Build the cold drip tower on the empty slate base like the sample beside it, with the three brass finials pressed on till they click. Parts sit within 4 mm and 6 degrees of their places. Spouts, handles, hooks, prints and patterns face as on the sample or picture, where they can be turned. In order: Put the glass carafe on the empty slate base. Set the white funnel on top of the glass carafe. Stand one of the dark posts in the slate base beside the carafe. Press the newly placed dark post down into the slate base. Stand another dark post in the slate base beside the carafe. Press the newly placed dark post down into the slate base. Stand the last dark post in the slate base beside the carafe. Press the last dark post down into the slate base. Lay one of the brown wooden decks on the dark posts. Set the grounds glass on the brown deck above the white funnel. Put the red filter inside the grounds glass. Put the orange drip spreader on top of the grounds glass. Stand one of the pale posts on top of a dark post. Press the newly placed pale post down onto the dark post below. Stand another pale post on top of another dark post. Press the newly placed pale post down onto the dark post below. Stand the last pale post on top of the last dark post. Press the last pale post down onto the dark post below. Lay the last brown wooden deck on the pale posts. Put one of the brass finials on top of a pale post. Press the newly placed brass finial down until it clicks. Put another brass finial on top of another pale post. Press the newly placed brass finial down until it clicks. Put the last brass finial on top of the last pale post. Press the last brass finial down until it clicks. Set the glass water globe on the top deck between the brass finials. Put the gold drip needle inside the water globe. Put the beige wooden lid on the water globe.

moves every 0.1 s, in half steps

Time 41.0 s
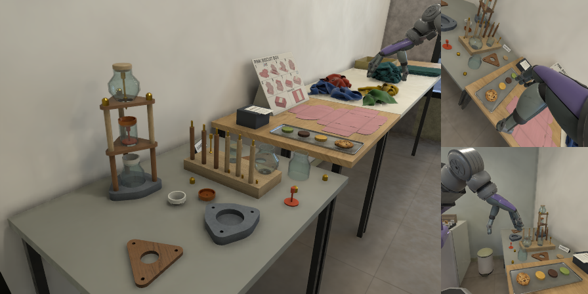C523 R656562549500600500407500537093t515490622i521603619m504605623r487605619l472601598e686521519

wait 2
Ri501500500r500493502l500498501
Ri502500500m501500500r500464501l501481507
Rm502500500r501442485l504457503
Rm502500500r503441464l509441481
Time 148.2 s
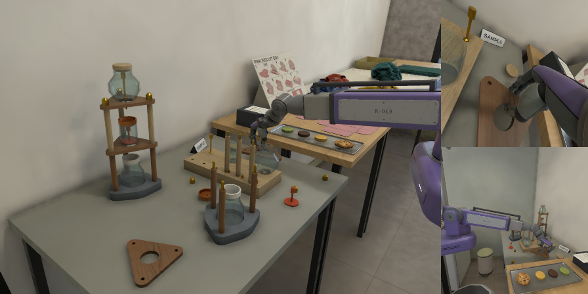C523 R545633557499600502448498585027t515524622i524566623m506566623r492528565l483531557e581579517

R496384461500466500500
R491390454499468501500
R484402450499474501500
R481414447500480500500
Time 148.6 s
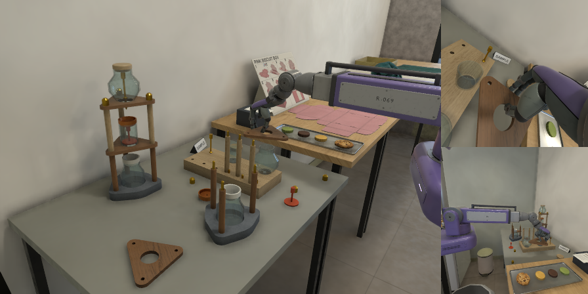C523 R543611548499600502431498572027t515524622i524566623m506566623r492528564l483531556e584562512

R478432450500486500500
R478446453499490501500
R472450442499488501500
R466446428499486499500
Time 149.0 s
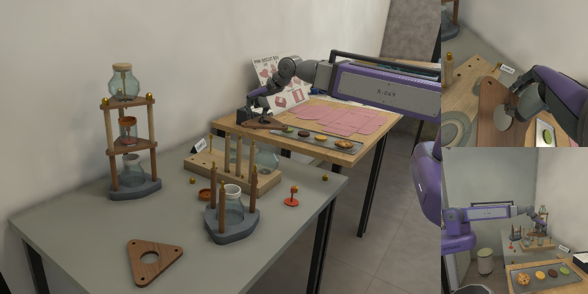C523 R538599538498600502424497565027t515524622i524566623m506566623r492528564l483531556e582552505

R460448411499482499500
R458454401499478501500
R456466394499474501500
R457474393500474500500
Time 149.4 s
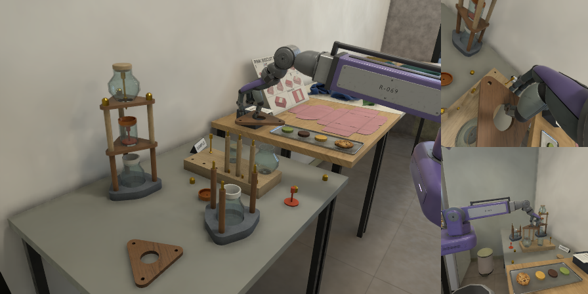C523 R529590519498600502416497554027t515524622i524566623m506566623r492528564l483531556e577545493

R457482390499470499500
R459488388497468500500
R459494388497466500500t501514497i499493499r500501498l500500501
R460498387499466501500
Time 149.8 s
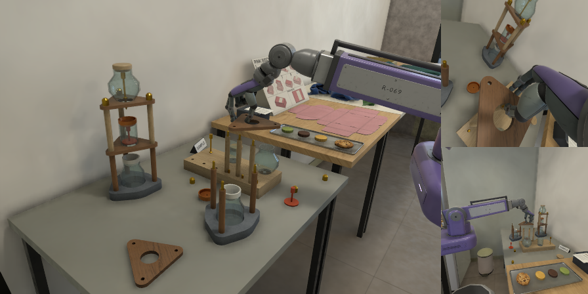C523 R520588496499600502406498535027t515524622i524566623m506566623r492528564l483531556e571543479

R462502388499464501500
R463506390497464500500
R463510387497464500500
R461514385497464500500
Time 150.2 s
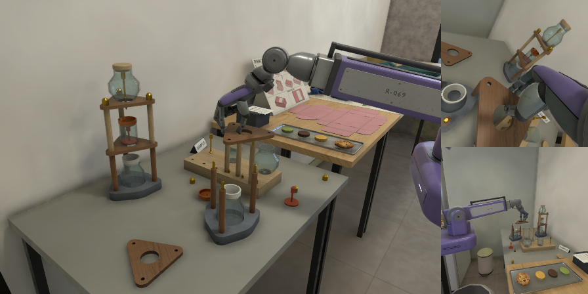C523 R512589474498600501401498511027t515524622i524566623m506566622r492529564l483531556e565543467

R463518387499464501500
R467524394499466501500
R472530403497468500500
R480534422497474500500
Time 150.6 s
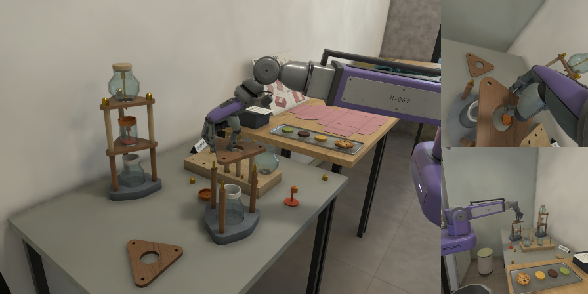C523 R505594452498600501401498488027t515524622i524566623m506566622r492529564l483531556e558547455

R487534450497482500500
R496532478500490500500t501514496i499494498m500494498
R500518494
hold
